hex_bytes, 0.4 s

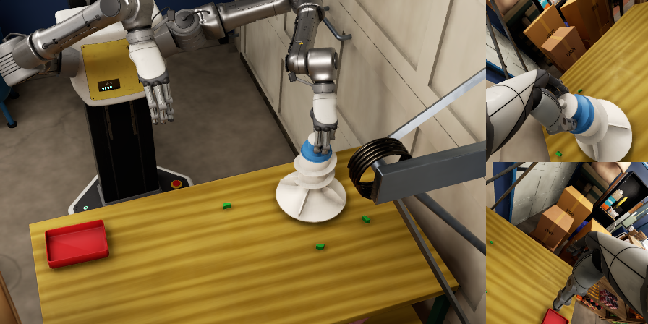R -188 1017 1225, 0 100 0, 35 0 -94, 104, tips 9 -10 133, 25 112 135, 7 113 135, -11 113 131. L 229 1301 1391, 0 100 1, -10 -1 100, 44, tips 13 -19 134, 26 -80 135, 6 -80 135, -10 -44 63. Base. Camera 1544, 1 70 71, 100 -1 0

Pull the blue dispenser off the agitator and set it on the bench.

7FD7F97FC80080080000080080080080080080080080080080080080080780979A800800800B7A8008008008008008008008008007F37F57E7800800800
